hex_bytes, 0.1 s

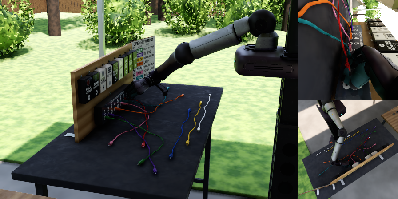R -116 601 1869, -79 62 5, -23 -21 -95, 6, tips 21 31 106, 18 59 108, 7 46 62, -10 43 55, -22 42 50. Base. Camera 645, 0 31 95, 100 0 0

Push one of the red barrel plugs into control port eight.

7DC80C7AA800800800F0A7F38127FF7F381A8018007FA81F8067F781C7FB7F380D800800800
